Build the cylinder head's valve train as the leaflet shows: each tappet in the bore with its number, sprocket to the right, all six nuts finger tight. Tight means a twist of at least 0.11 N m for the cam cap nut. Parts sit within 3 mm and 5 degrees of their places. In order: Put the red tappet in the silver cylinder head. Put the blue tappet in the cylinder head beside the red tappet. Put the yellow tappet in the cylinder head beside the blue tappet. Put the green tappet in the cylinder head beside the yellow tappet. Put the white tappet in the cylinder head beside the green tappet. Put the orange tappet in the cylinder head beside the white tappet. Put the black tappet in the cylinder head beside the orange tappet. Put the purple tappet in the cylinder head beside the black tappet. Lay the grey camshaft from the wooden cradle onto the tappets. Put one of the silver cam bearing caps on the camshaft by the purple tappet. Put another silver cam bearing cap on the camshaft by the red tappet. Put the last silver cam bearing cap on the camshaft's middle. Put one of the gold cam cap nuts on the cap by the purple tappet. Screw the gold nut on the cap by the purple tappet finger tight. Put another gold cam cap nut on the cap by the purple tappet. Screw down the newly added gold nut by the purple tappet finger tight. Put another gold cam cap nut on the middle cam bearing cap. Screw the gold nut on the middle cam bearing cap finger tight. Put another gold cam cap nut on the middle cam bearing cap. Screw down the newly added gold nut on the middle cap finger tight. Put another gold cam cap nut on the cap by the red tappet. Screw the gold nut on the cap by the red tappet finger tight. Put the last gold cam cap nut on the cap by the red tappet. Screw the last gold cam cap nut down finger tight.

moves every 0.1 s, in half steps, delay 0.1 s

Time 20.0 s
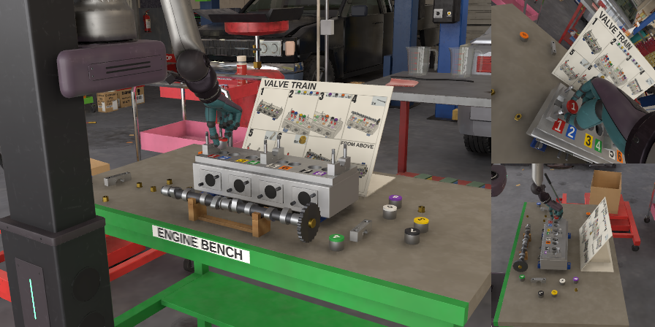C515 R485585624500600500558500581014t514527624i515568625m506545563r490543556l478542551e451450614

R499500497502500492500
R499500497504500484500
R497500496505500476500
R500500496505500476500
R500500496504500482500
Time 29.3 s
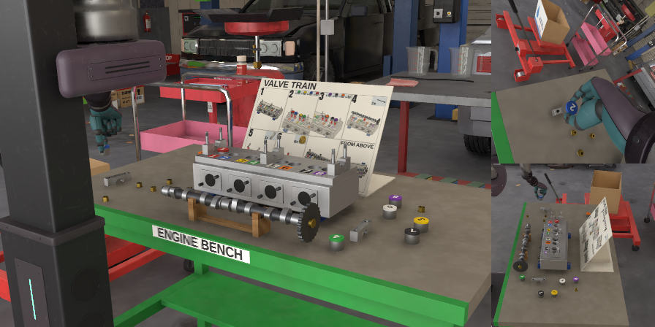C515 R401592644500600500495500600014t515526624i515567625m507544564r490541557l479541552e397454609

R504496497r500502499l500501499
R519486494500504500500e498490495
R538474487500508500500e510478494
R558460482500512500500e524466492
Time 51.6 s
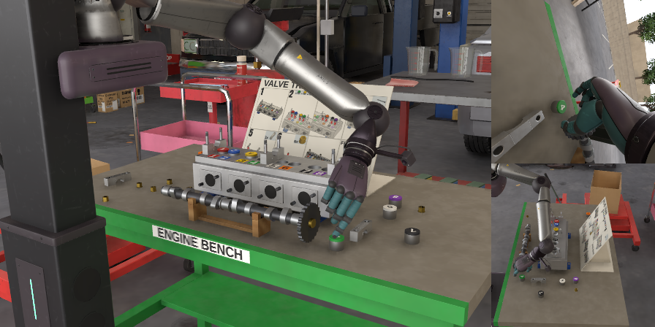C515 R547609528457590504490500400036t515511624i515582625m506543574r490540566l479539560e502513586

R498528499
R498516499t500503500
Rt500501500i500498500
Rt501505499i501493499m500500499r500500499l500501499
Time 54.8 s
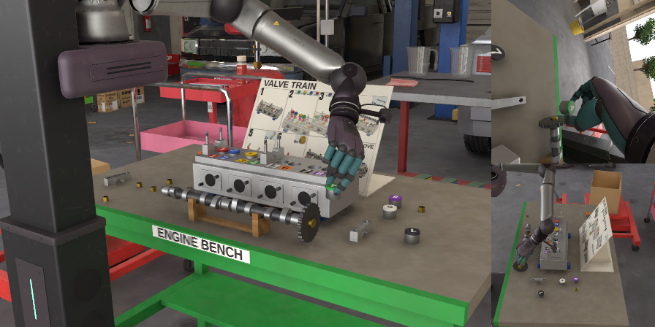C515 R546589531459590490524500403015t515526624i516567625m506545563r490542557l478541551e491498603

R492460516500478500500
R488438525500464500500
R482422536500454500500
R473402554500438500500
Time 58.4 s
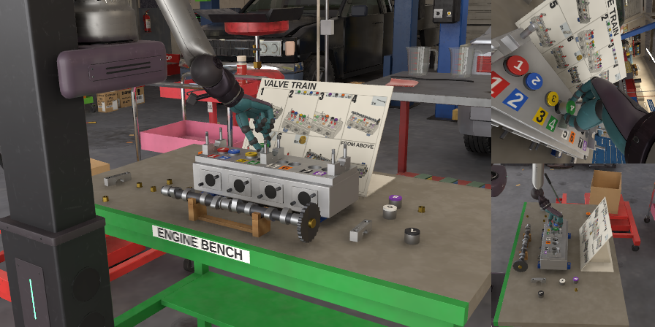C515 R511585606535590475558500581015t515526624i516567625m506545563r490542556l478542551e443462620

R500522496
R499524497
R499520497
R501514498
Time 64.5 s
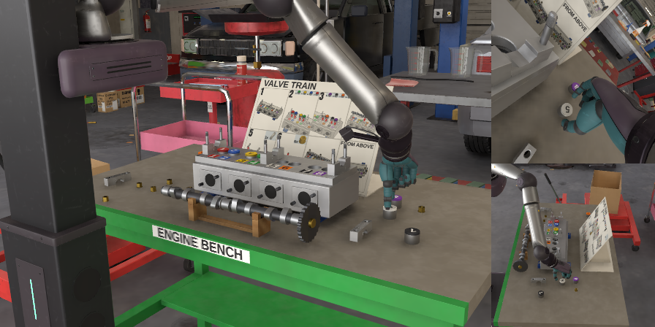C515 R583611570500600500535500594034t515513624i515580625m506544574r490540566l479539559e519495557

R497516501t500499500i500499500
Rt500504500i500495499m500500499r500500499l500500499
Rt500502500i500499500m499500500r500500501l500500501
Rt500505500i500495500m500500499r500500499l500500499
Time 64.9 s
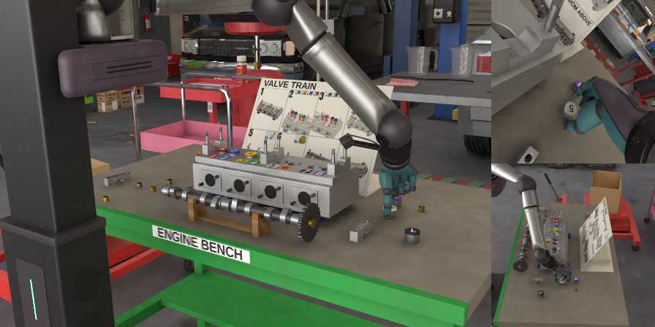C515 R583615571500600500536500593031t515515624i515577625m506544574r490540566l479539559e518499556

R498498499t500500501i500502500m500500501r500500501l500500501
hold
Rt500499500
Rt500512500i500489501
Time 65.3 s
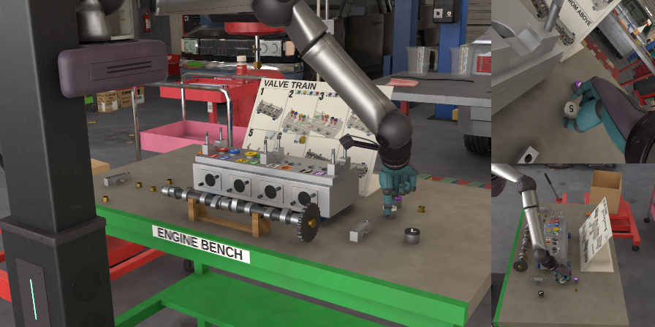C515 R583615571500600501536500593028t515517625i515576625m506544574r490540566l479539560e518499556

R498500499t500505499i500496500m500500499r500500499l500500499
Rt500504500m500500499
Rt500501499i500498499m499500500
Rt500506499i500492499m500500499
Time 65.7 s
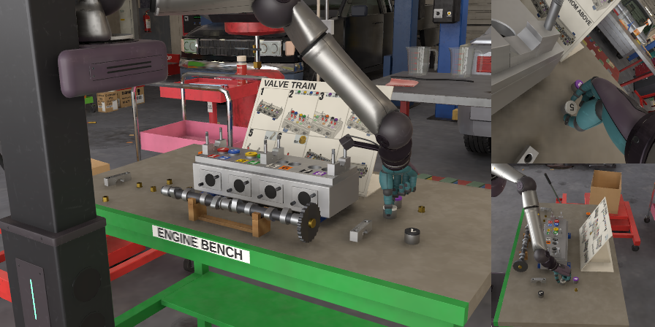C515 R584615570500600501536500593019t515523624i515571625m506544574r490540566l479539559e518499556

Rt500503500i500497500m500500501l500500501
Rt500500501i500502500
Rt500502500i500498500m500500501l501500500
Rt501507498i501493498m500500497r500501498l501501498
Rt501511497i501489498r500500497
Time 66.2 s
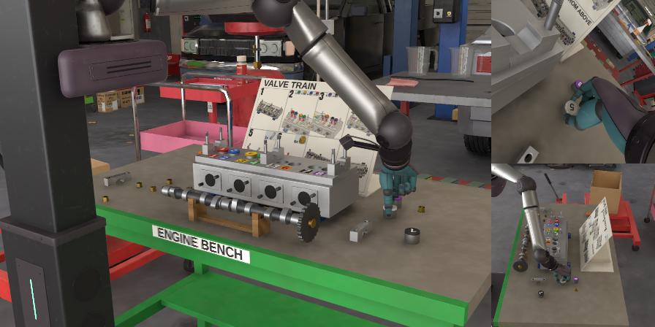C515 R584615570500600501536500593017t515525625i516570625m506544574r490540566l479539560e518499556

R497488501m500500497l501500497
R497470501m500500497r500500497l500500498
R496442500m500500497r500500497l500500498
R493412501500502500500m500500497r500500497l500500498
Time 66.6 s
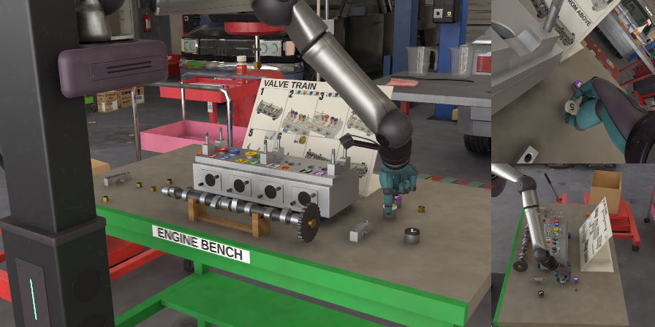C515 R584614570500600501536499593014t515527624i516568625m506544571r490540563l479539557e519498557

R489382504500506500500i501490498m500500497r500500497l500500498
R480360508500508500500
R478372509499508502500m500500497r500501497l500501498
R481416506
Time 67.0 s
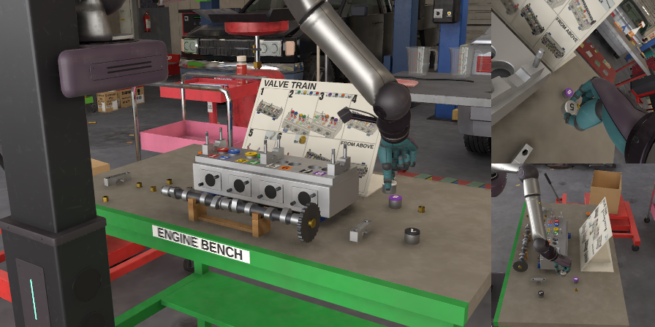C515 R583597571501600501538499592014t515527624i515568625m506544567r491540559l479540554e518481561

R488462501499502502500t500509498m500500497l500501498
R496490500
Rm500501498r499501499l500501498
hold
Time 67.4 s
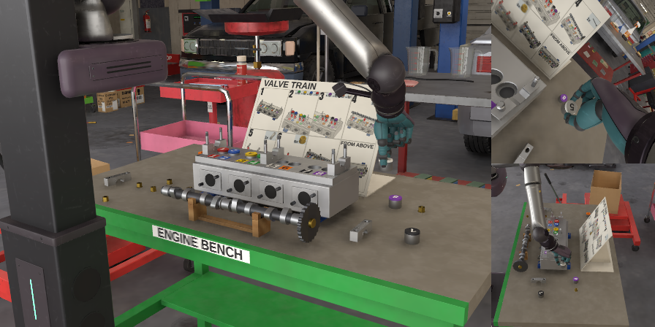C515 R580587572500600500540500592014t515527624i515568625m506544564r491541557l478541552e515471564

R496496500
R487480503500502500500r500502499
R479458507500504500500
R470436512500506500500e476430513
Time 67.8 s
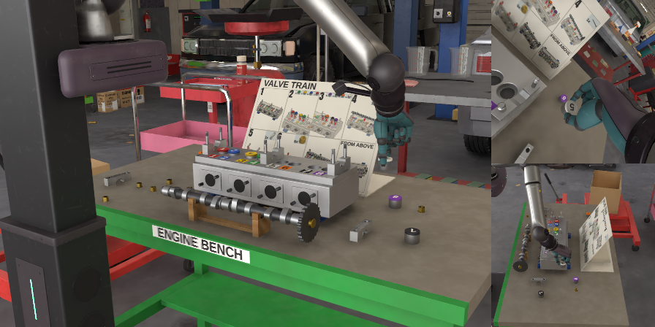C515 R580586572500600500540500591014t515527624i515568625m506545563r490543556l478542551e515471564

R458418517500506500500
R434408530500508500500
R406404541500510500500
R379420554500512500500
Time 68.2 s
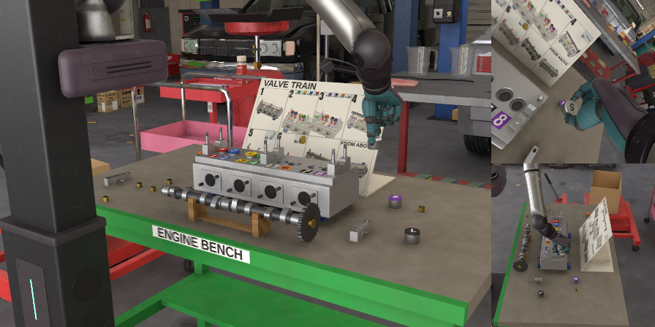C515 R572573575500600500544500590014t515527624i515568625m506545563r490543556l478542551e510457567

R361444561500514500500
R350480564499514502500
R348510563499514502500
R354540561499512502500
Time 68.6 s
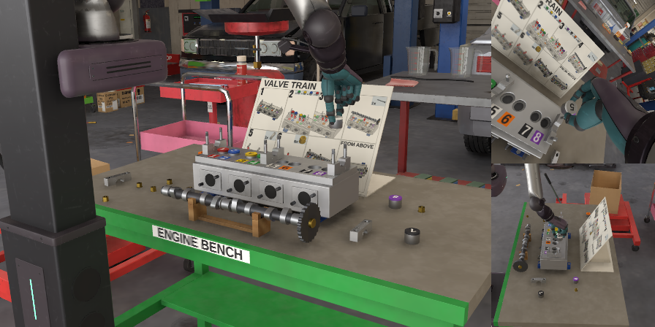C515 R550564586500600500551499586014t515527624i515567625m506545563r490543556l478542551e497439573

R362562557499510502500
R383576547499508502500
R407582539500508500500e488562579
R439574524500506500500
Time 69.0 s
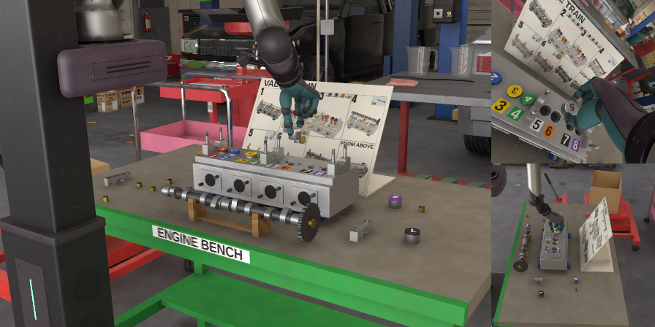C515 R529574595500600500556500583014t515527624i515567625m506545563r490543556l478542551e490439582

R465558512
R485536504500502500500
R494518499
hold
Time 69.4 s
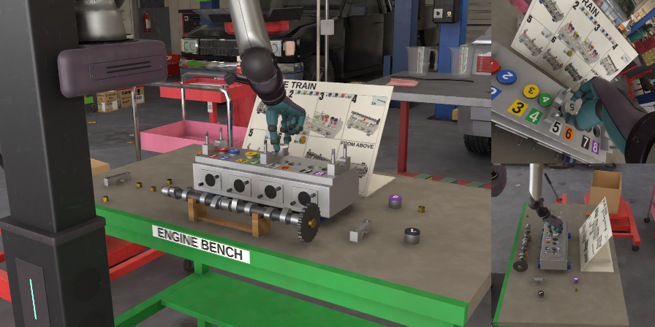C515 R523584598500600500558500582014t515527624i515567625m506545563r490543556l478542551e490448590

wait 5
R501500498
hold
hold
hold
R498506495
R498514495
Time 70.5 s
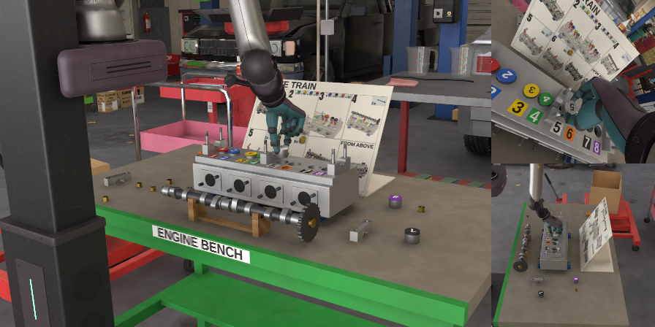C515 R523584598500600500558500581014t515527624i515567625m506545563r490543556l478542551e491449591

R498522495
R500524496
R499524497
R499520497
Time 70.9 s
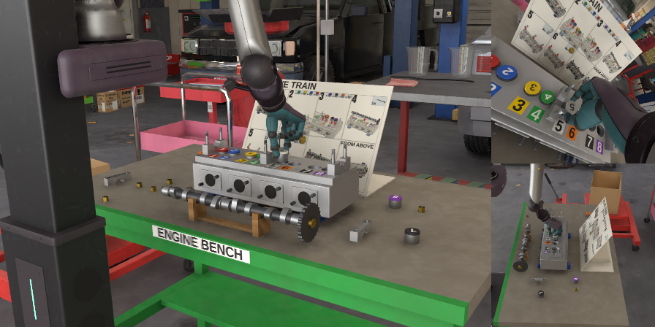C515 R523588597500600500558500581014t515527624i515567625m506545563r490543556l478542551e492452591

R497514496
hold
hold
hold
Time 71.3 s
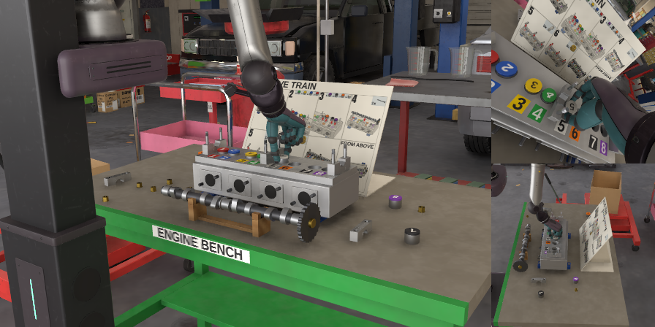C515 R523590597500600500558500582014t515527624i515568625m506545563r490543556l478542551e493455592

Rt500506499i501492498
R499498497t500502500i500497500
Rt500499500i500501500
Rt500497500i500503500
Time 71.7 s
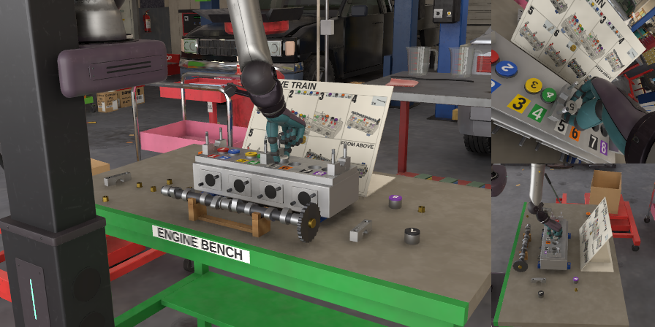C515 R523590597500600500558500581015t515526624i515569626m506545563r490543556l478542551e493455592

Rt500495500i500505500
Rt500482500i500517500m500499505r500498504l500499504
Rt500484500m500498507l500499503
Rt500488500i500511500m500498508r500498507l501498506
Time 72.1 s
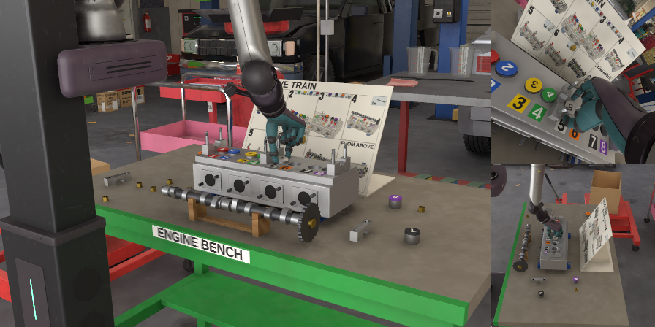C515 R523590597500600500558500581031t515516624i515579626m506544565r490542558l478541552e493455592

Rm500500506l500499503
Rm500501505
R498494499r500500502l500500502
R498480499i500499500r500500502
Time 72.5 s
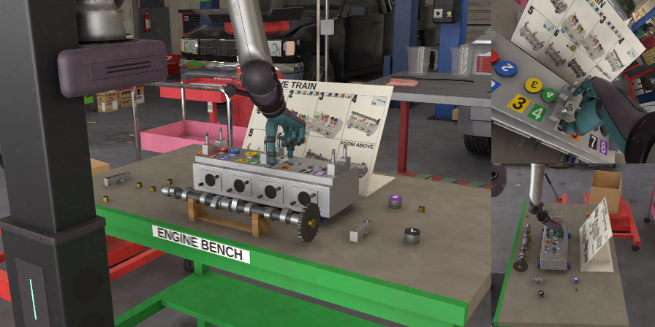C515 R523590597500600500558500581041t515508624i515586626m506543573r490541563l478540556e493455592

R498456499r500500502
R496424503500498500500l501500502
R494394508500496500500r500499501
R486372524500492500500e432380457
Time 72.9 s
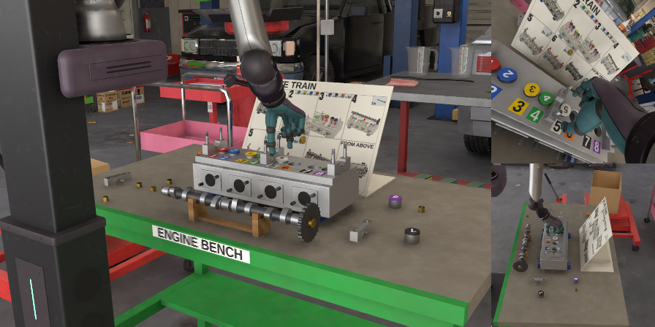C515 R523582598500600500558500582041t515508624i515585626m506544574r490541565l479539559e491449590

R473366545500488500500
R456382574500486500500
R444408600500486500500
R433444621500484500500
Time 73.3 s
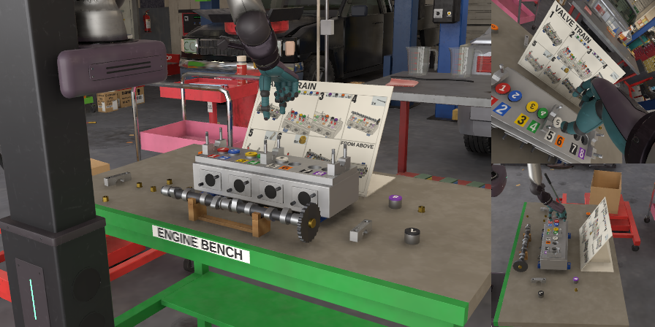C515 R518562606500600500552500585041t515508624i515585626m506544574r490540566l479540559e479429583

R428474632500484500500
R425500637500484500500
R425520637500484500500
R425536633500482500500
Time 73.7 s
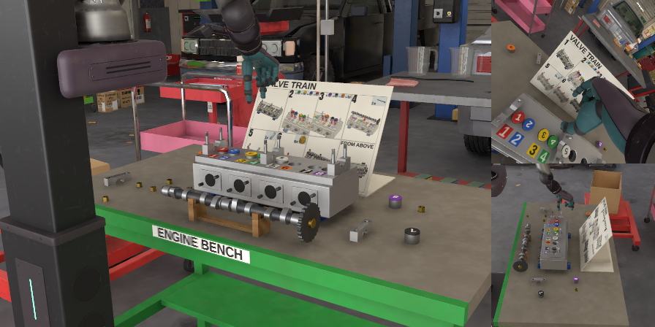C515 R507558628500600500545500590041t515508624i515585626m506544574r490540566l479540559e468424586

R426546631500482500500e462552577
R427554629502482501500e464562578
R430560628502482501500
R432566625503482499500
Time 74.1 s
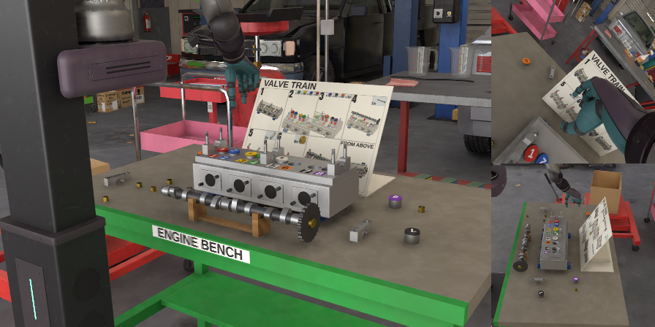C515 R495565650500600500535501594041t515508624i515585626m506544574r490540566l479540559e462432598

R433570623503482499500
R433574621501482498500
R434576619500482500500
R435580617500484500500
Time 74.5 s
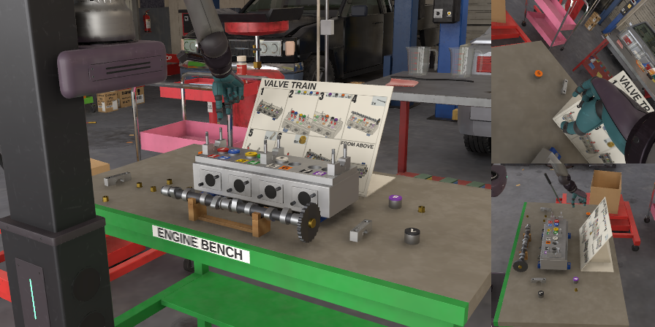C515 R483577671500600500525500597041t515508624i515585626m506544574r490540566l479540559e458445609

R437584614502484501500
R438588612503484499500
R439588610503486499500
R445586602503488499500
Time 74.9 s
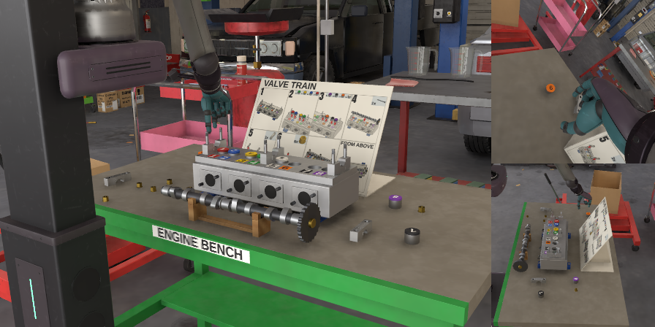C515 R473592691500600499516501599041t515508624i515585626m506544574r490540566l479540559e459462617

R454580589502490501500
R469566563
R483548539
R493528519503498499500
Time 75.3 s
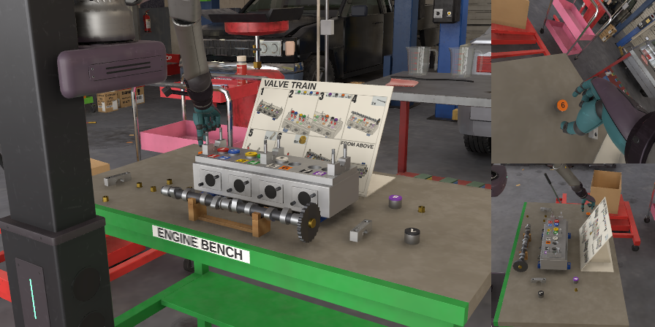C515 R465605705500600499510501599041t515508624i515585626m506544574r490540566l479540559e463484620

hold
R499504502
hold
hold
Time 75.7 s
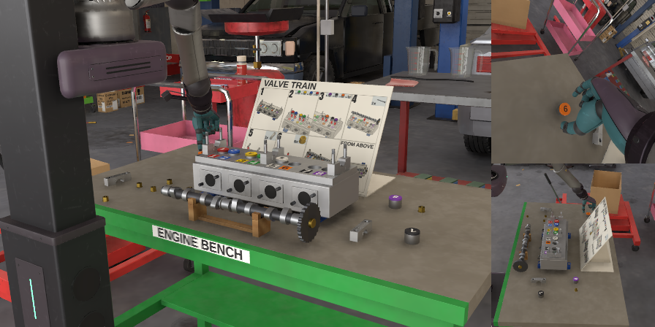C515 R464608707500600500510500600041t515508624i515585626m506544574r490540566l479540559e463490620

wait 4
R500496496
hold
hold
hold
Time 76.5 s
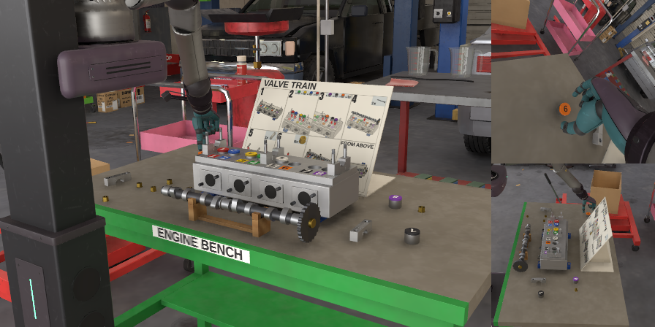C515 R465608707500600500510500600041t515508624i515585626m506544574r490540566l479540559e463490620

R501512498t500505500i500494500
R502526501i500491500
R502536501i500496500
R502536501t500504500i500496500
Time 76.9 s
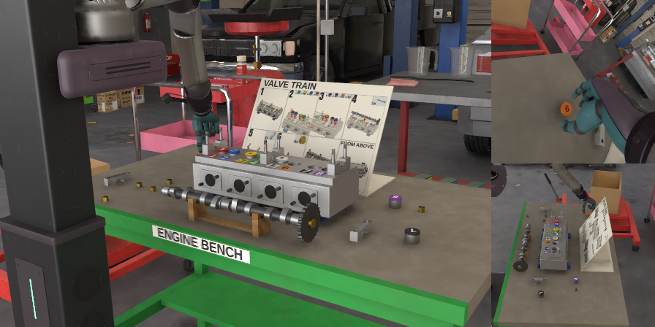C515 R464610707500600500510500600034t515512624i515579626m506544574r490540566l479540559e463492620

R501526498
R501516498t500503500
Ri500496499
Rt501507500i501492499m500500498r500501498l500500499
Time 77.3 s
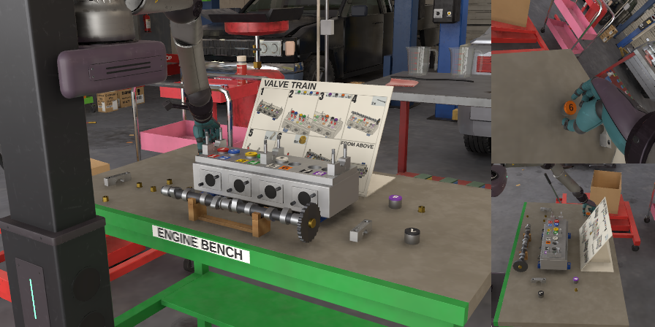C515 R465615707500600500510500600030t515515624i515577626m506544574r490540566l479540559e464498619

Rt500501500i500501500m500500501r500500501l500499500
Ri500503500m500500501r500500501
Rm500500501l500500501
Rt500499500
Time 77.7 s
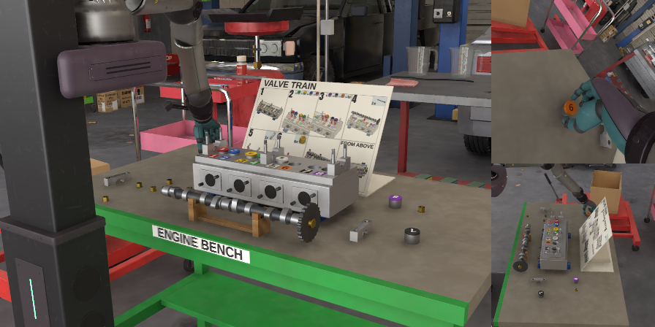C515 R465615708500600500510500600027t515517624i515576625m506544575r490540566l479539559e464499619

Rt500512500i500489500
R500500496t500504500i500496500r500500499l500500499
Rt500504500i500497500r500500499l501500500
Rt500504500i500495500
R499498497t500504500i500496500
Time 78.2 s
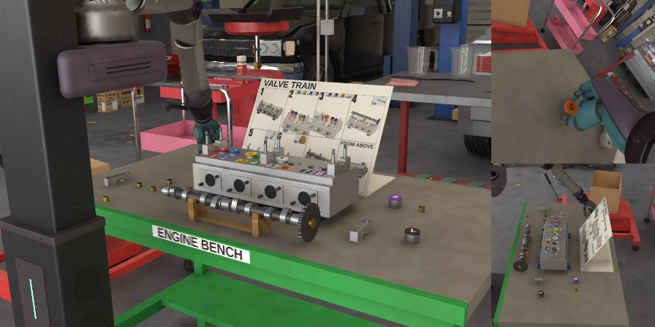C515 R465615707500600500510500600020t515523624i515571625m506544574r490540566l479539559e464499619

Rt500504500i500495500
Rt500501500i500498500
Rt500506499i500494499m500500499l500500499
Rt501510497i501490497m500500497r500500497l500500497
Rt501511497i501489497
R500488496t501512497i502488497m500500497r500500497
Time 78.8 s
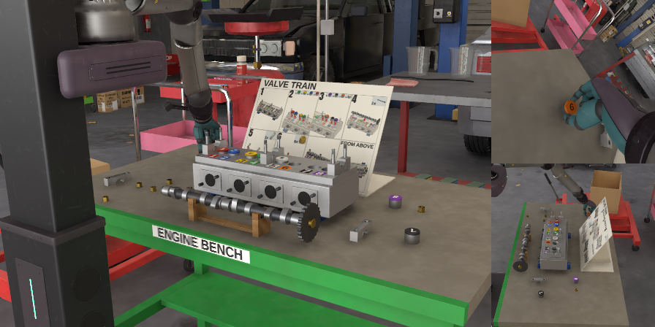C515 R465615707500600500510500600015t515526624i515567625m506544573r490540565l479539559e464499619

R502470496m500500497r500500497l501500498
R504442491500502500500m500500497l501500498
R509414482500504500500m500500497r500500497l501500498
R520392461500506500500m500500497r500500497l500500498
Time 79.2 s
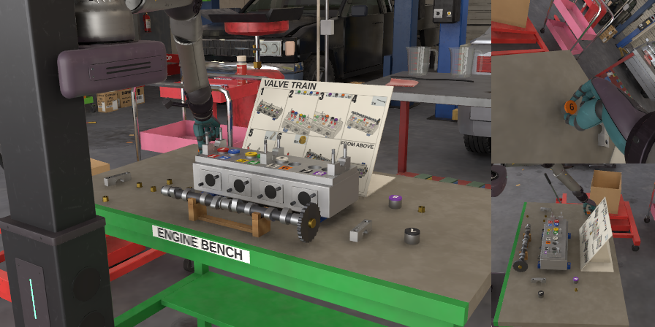C515 R465612707500600500510500600014t515526624i516567625m507544569r490540561l479539556e464495620

R534378436500510500500
R536396431500510500500m500500497r500501498l500500498
R528432449
hold
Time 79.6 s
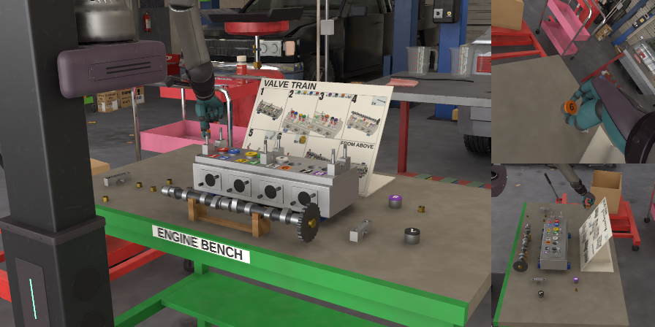C515 R469594700500600501514499599014t515526624i516567625m507544566r491540559l479539553e460471619

Rm500501498r499501499l500501499
hold
hold
R509484482500502500500r500501499l500501499
